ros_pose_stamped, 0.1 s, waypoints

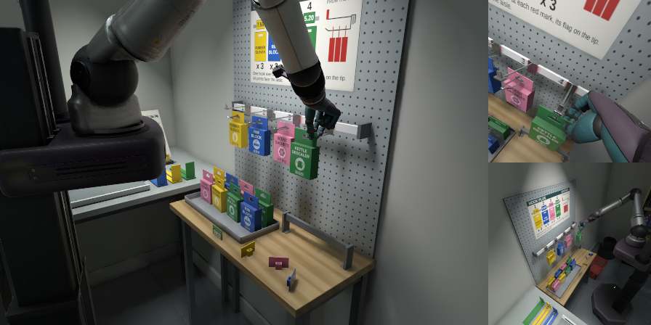R 580 88 400, 2 28 -96, 94 31 12, 0, tips 15 41 124, 23 53 125, 7 52 125, -10 43 56, -22 42 51. Base. Camera 84 -668 606, 34 89 -31, 93 -35 0
pose: {position: {x: 0.5800, y: 0.0881, z: 0.3999}, orientation: {x: -0.574, y: -0.806, z: -0.123, w: 0.072}}
gripper: {position: 0.0000}
thumb: {thumb_x: 0.0148, thumb_y: 0.0406, thumb_z: 0.1240}
index: {index_x: 0.0233, index_y: 0.0532, index_z: 0.1249}
middle: {middle_x: 0.0066, middle_y: 0.0516, middle_z: 0.1255}
ring: {ring_x: -0.0100, ring_y: 0.0431, ring_z: 0.0557}
little: {little_x: -0.0220, little_y: 0.0421, little_z: 0.0507}
base: {forward: 0.0000, left: 0.0000, turn_left: 0.000}

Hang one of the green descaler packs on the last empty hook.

pose: {position: {x: 0.6025, y: 0.0948, z: 0.3975}, orientation: {x: -0.573, y: -0.807, z: -0.123, w: 0.072}}
thumb: {thumb_x: 0.0152, thumb_y: 0.0587, thumb_z: 0.1169}
index: {index_x: 0.0216, index_y: 0.0446, index_z: 0.1209}
middle: {middle_x: 0.0054, middle_y: 0.0415, middle_z: 0.1202}
ring: {ring_x: -0.0104, ring_y: 0.0425, ring_z: 0.0559}
little: {little_x: -0.0215, little_y: 0.0417, little_z: 0.0509}
base: {forward: -0.0003, left: 0.0004, turn_left: 0.000}
